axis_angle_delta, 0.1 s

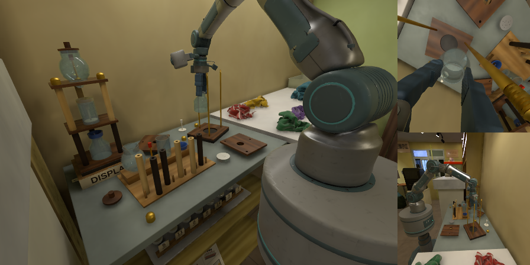R 657 122 254, -2 9 -100, -70 71 8, 44. Base. Camera -227 411 453, 87 -27 -41, -32 -95 -6

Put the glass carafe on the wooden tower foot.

position: 1.3 -3.1 -5.4; rotation: -0.11 0.14 -0.98 9.1; gripper: 3.2
base: 0.0 0.0 0.0
